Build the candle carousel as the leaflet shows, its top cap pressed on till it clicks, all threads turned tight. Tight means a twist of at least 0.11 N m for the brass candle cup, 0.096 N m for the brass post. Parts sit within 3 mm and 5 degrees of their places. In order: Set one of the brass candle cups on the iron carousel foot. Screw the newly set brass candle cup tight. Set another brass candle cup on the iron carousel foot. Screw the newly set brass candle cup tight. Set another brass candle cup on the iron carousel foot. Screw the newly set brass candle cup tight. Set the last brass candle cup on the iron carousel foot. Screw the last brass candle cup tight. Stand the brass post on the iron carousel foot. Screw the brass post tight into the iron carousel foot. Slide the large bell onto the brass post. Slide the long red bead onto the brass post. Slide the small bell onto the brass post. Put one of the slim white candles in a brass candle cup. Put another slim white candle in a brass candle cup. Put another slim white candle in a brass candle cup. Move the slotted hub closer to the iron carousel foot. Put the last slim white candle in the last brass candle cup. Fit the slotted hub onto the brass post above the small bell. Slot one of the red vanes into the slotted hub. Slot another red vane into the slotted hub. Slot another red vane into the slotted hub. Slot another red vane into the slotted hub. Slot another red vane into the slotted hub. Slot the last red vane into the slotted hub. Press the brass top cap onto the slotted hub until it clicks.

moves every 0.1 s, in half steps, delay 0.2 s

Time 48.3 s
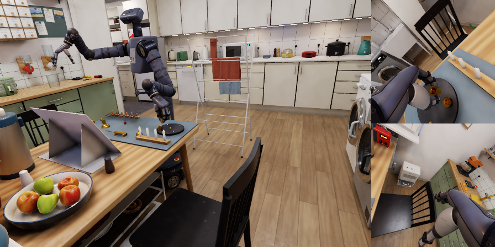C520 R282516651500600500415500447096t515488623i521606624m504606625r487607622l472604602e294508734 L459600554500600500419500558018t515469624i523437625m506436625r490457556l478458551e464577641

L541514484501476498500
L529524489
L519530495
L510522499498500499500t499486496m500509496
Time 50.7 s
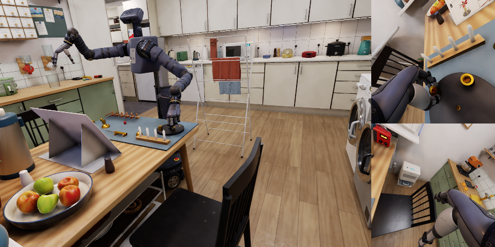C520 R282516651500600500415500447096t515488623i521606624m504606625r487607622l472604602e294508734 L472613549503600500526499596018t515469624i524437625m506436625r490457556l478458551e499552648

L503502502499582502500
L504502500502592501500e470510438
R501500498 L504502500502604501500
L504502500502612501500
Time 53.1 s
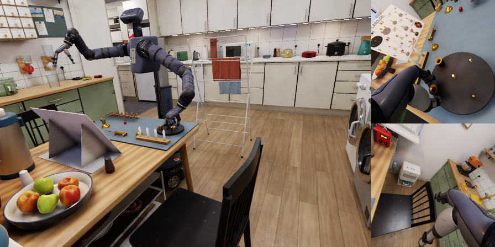C520 R282516651500600500415500447096t515488623i521606624m504606625r487607622l472604602e294508734 L474614549502600498596499528031t515476625i524430626m506430625r490458558l478459552e496545628

L497498501499406502500r500501505l500500503e465578576
L498498499497406501500r500500502e450582561
L498498499498408499500r500500502l500500502
L498498499500404500500e429572525
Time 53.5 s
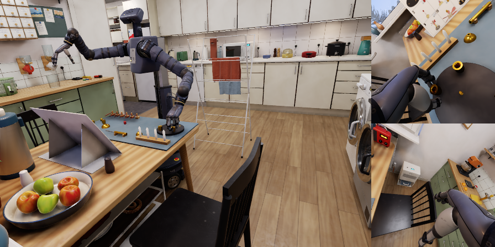C520 R282516651500600500415500447096t515488623i521606624m504606625r487607622l472604602e294508734 L474613549501600500553499585032t515477624i523430626m506430625r490459564l479461558e497554646

L498500499499396502500
L499500497498388499500
L499500497498382499500
L498498499500380500500t500495500i500506500m500505500
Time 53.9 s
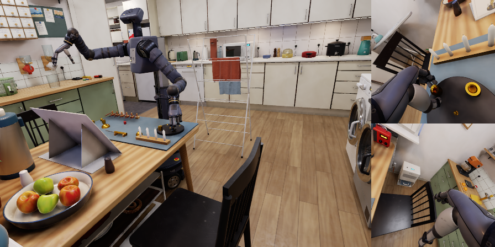C520 R282516651500600500415500447096t515488623i521606624m504606625r487607622l472604602e294508734 L473613549500600501485499599032t515477624i523430626m506430625r490459566l478461559e482569652

L498500499501380498500e390528423
L497500501501398498500t500495500i500506500m500505500
L498498499501442498500t500501500i500506500m500505500
Lt500501500i500506500m500505500
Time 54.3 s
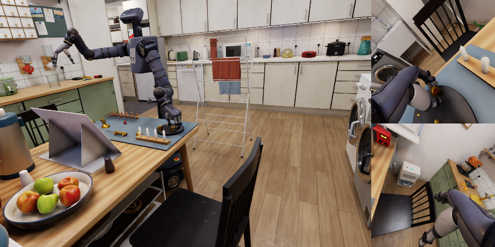C520 R281517651500600500415500447096t515488623i521606624m504606625r487607622l472604602e294508734 L473613549499600500415499553026t515475625i523434626m506433625r490459566l478461560e458580642

Li500507500m500505500
L502500501501518498500i500501499m500505500
L500500500501564498500m500505500
L499500502500602500500t500494499i500505499m500500499e591488571
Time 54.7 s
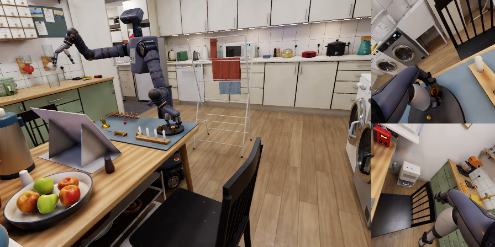C520 R282516651500600500415500447096t515488623i521606624m504606625r487607622l472604602e294508734 L473613548500600499405500530021t515475625i524439626m506439625r490459566l478461560e452580636

L499500502499618502500t501489498i499508499m500502499r500500499l501500499
L497500501499620502500t501484496i498511497m500504497r500500497l501500497
L497500501500616500500t500484496i498512496m500507497
L499500502500610500500t500486496r500500497l501500497
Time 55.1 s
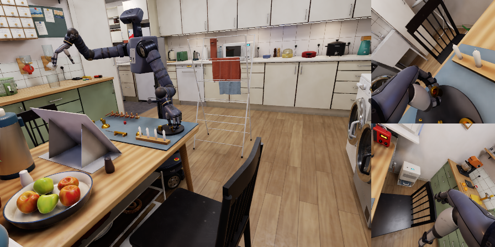C520 R282516651500600500415500447096t515488623i521606624m504606625r487607622l472604602e294508734 L473613548500600500440500580019t515474625i525439626m506440625r490459566l478461559e468577648

L501498503501602503500r500500497l501500498
L503500504501594503500t502486496i497511496l501500498
L503500504501592503500r500500497l500500498e546440462
L503500504500592500500
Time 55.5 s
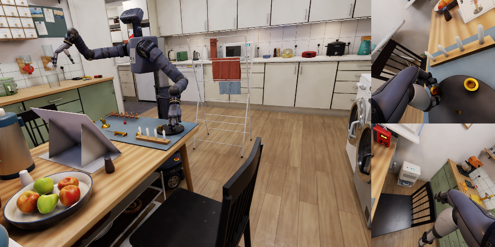C520 R282517651500600500415500447096t515488623i521606624m504606625r487607622l472604602e294508734 L473613548501600500517500599017t514472624i526440626m506440625r490460562l479461556e491562650

L503500504500594500500i497512496r500499497l500500498
L504500505502600501500
R502500501 L504500505502610501500
L504500505502616501500t501487497i497513496r500499498l500499499
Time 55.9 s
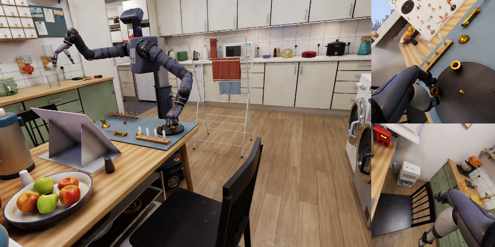C520 R281517651500600500415500447096t515488623i521606624m504606625r487607622l472604602e294508734 L473613548501600499575500566017t515472624i525439626m506440625r490459559l479461553e497552640

L503502504503620499500
L503502502501618498500
L505500503501612498500t502487497i497511496r500499499l500499499
L508498502503580499500t501494499i499505499m500503499
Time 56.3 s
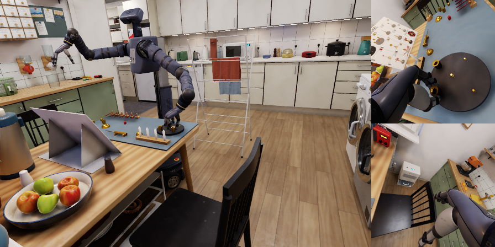C520 R282517651500600500415500447096t515488623i521606624m504606625r487607622l472604602e294508734 L472614548500600499599500490017t514472624i525440626m506440625r490458557l478460552e489545617

L509498500503532499500t500500499i501500500m500499500r500501500l500500501
L506500501501476498500t500502500i500499500m500499500r500501501l500501501
L505502503501428498500t500504500i499498499m500498499
L503502502501398498500t500505500i499497499m500497499
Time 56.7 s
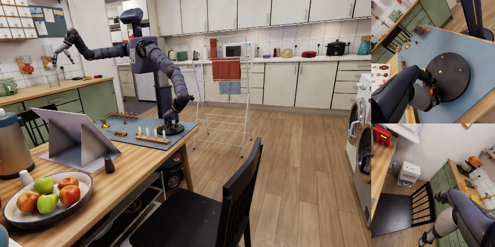C520 R281517651500600500415500447096t515488623i521606624m504606625r487607622l472604602e294508734 L473613548499600499579500439019t515472624i525438627m506439626r490458556l478459551e477540602

R501498503 L503498499500386500500t500506500i500490499m500492499r500501502l501500502
L501496498500382500500t500502500i499491499m500493500r500502503l501501504
L502496501500382500500i499495499m500495500r500501506l501501503
L502498501499386502500t501499500i499500500m500499500
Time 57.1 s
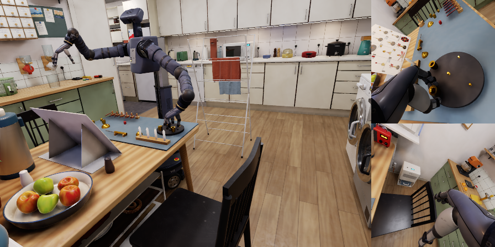C520 R282516651500600500415500447096t515488623i521606624m504606625r487607622l472604602e294508734 L473614549501600500600499498029t514477624i525433626m506433625r490459558l478460552e490546619

L500498500499394502500m500501500l500500502e506536592
L498498499497402501500t500499500r500500502
L498498499497406501500t500499500i500501500r500500502l500500502e480540560
L500500500500408500500l500500502
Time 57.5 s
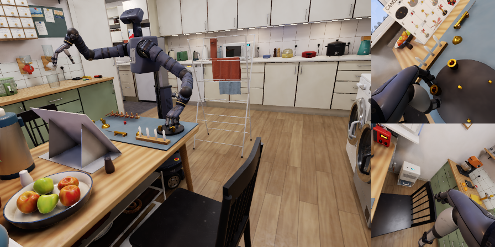C520 R282516651500600500415500447096t515488623i521606624m504606625r487607622l472604602e294508734 L473613549500600501570499571034t515478624i523429625m506429625r490460563l479461556e496553641

L498500499500406500500r500500502e441566532
L498500499498398499500l500500502
R499500497 L501500498498388499500
L501500498501382498500
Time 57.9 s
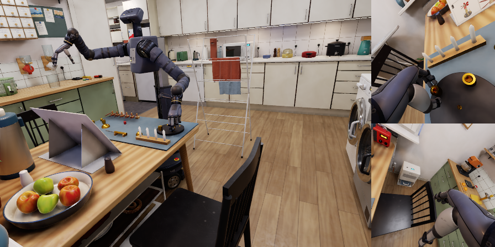C520 R282517651500600500415500447096t515488623i521606624m504606625r487607622l472604602e294508734 L473613549500600501501499600032t515477624i523430625m506429625r490460566l478461559e485568652

L500500500501380498500t500496500i500505500m500504500
L500500500501380498500m500505500
L500500500501388498500t500496500i500505500m500505500
L498498499501428498500t500501500i500505500m500505500
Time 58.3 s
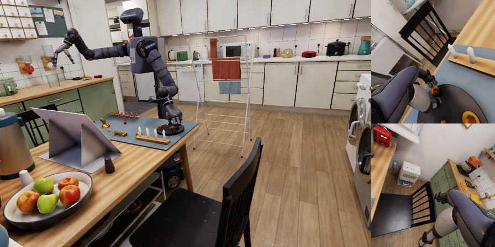C520 R282517651500600500415500447096t515488623i521606624m504606625r487607622l472604602e294508734 L473613549499600500433500575031t515476624i524431626m506430625r490460566l478461560e466578647

L498498499501470498500i500505500m500505500
Li500506500m500505500
Li500506500m500505500
L499500502501508498500i500501500m500505500
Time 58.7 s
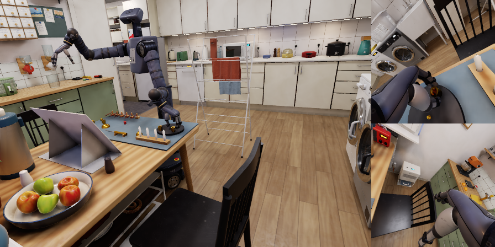C520 R281517650500600500415500447096t515488623i521606624m504606625r487607622l472604602e294508734 L473613548500600499405500530023t514475624i524438626m506437625r490460566l478461560e451580636

L499502502502550501500t501495499i500502499m500501499e548498538
L499502502502594501500t501489498i499505498m500503498r500499498l501500498
R503498504 L499500502500616500500t501485497i499508497m499505497r500500497
R503498504 L497500501499620502500i498509497l501500497e616458562
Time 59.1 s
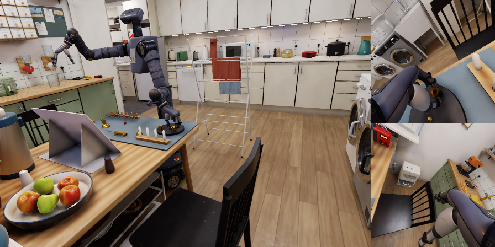C520 R281517650500600500415500447096t515488623i521606624m504606625r487607622l472604602e294508734 L474613548500600500410500543021t515476624i524439626m506440626r490460566l478461560e455580639

L499500502499616502500i498510497m500506498r500500497
L499498502499612502500r500500497l501500497
L501498503499604502500t499489497m500506497
R500500500 L501500503499598502500i498511496r499500497l500500498
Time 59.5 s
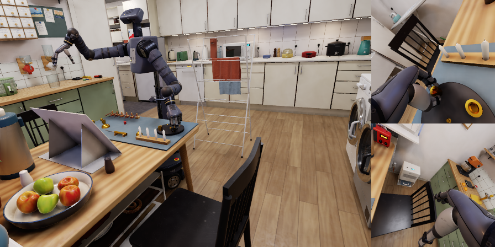C520 R282516651500600500415500447096t515488623i521606624m504606625r487607622l472604602e294508734 L473613548501600500473500596018t516472624i524439626m506440625r491460563l479461557e479572651

L503500504499594502500l500500498e553434463
L503500504502592501500r500500497l500500498
L503500504502592501500
L503500502500598500500r500499498l500499498
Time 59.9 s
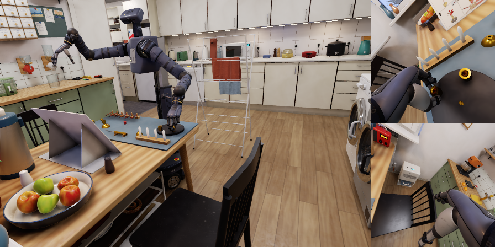C520 R282517651500600500415500447096t515488623i521606624m504606625r487607622l472604602e294508734 L473613548501600500544500590017t515472624i524439626m506440625r490460560l479461554e496556647

L505500503499608502500
L505500503502614501500
L503500502502618501500r500499499l500499499
L503500502502618501500
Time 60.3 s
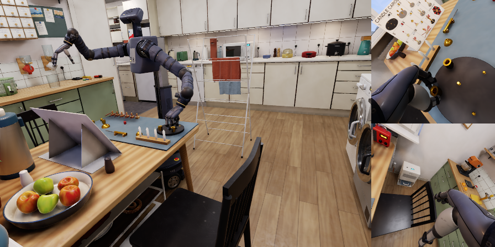C520 R281517651500600500415500447096t515488623i521606624m504606625r487607622l472604602e294508734 L473613548501600499592500539017t515471624i525438626m506440625r490460557l479460552e495549631

L505500503501616498500
L506498501501594498500t500493498i499506498m500504499
L507496499t500499500i500501500m500501500
L506498501501494498500t500501500i500499500m500499500
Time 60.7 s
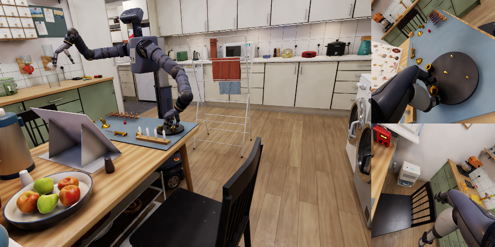C520 R282517651500600500415500447096t515488623i521606624m504606625r487607622l472604602e294508734 L472614549500600499590500456017t515472624i524439626m506440624r490459556l478459551e482541607

L504500500501442498500t500503500i500498500m500498500
L503502502500406500500t500504500i500497499m500497499
R501498503 L502500501500388500500t500506500i500492499m500494499r500501502l500501501
L503498499500382500500t500503500i499493499m500494499r500501504l500501503
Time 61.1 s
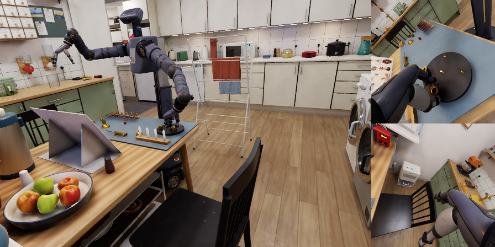C520 R282517651500600500415500447096t515488623i521606624m504606625r487607622l472604602e294508734 L473614549500600500589500454022t515473624i525436626m506437625r490459556l478459551e482541606

L501496498500380500500t500501500i499496500m500495500
L502496501497384501500m500498500r500500506l501501506
L500496500497394501500m500500501e514536599
L500498500497402501500r500500504l500500503e498538579
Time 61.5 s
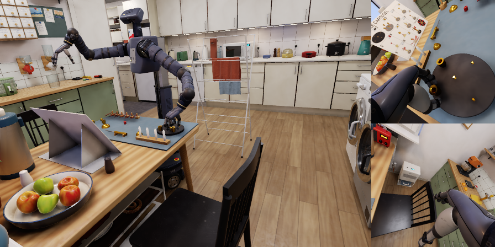C520 R282516651500600500415500447096t515488623i521606624m504606625r487607622l472604602e294508734 L473614549501600501594499534033t514477624i524429625m506430625r491460560l478460553e494549629

L499498497497406501500l500500502
L499498497497408501500r499500502e473544549
L498498499497408501500
L498500499500400500500r500500501l500500501
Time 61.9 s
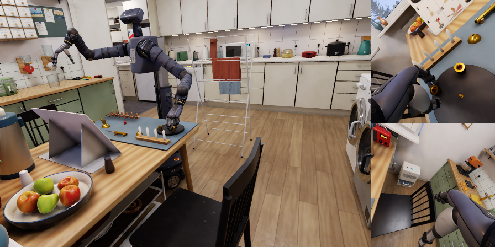C520 R282516651500600500415500447096t515488623i521606624m504606625r487607622l472604602e294508734 L473614549500600501547499588033t514477624i524429625m506430626r491460565l479461558e496556647

R500500500 L500500500500392500500
L501500498501384498500
L503500499501380498500i500501500m500502499
L500500500501380498500t501496500i500505500m500505499
